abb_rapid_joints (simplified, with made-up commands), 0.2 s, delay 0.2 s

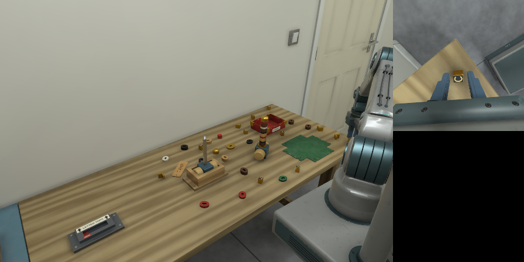R joints 63 59 8 77 -9 45 -113, 386 -525 30, 1 0 -100, -88 48 -1, 34. Torso joints 558. Base. Camera -239 702 769, 75 -43 -50, -52 -85 -4
MoveAbsJ [63.1,58.6,8.0,76.8,-9.4,44.9,-113.4], v10, fine, tool0;
g_MoveTo 33.7;
Set_torso [557.7];
Set_base [0.0,0.0,0.0];

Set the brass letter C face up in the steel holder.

MoveAbsJ [63.0,59.3,8.0,76.7,-9.5,44.3,-113.2], v20, fine, tool0;
